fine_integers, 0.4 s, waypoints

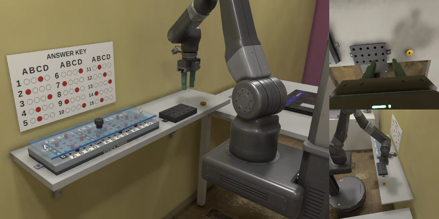R 483 -224 121, 0 1 -100, 0 -100 -1, 47. Base. Camera -270 814 498, 61 -71 -36, -76 -65 1
48272,-22364,12107,-31325,11,-20,4688,0,0,0

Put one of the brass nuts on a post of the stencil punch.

46912,-34152,4678,-31379,23,-8,4687,3,0,0
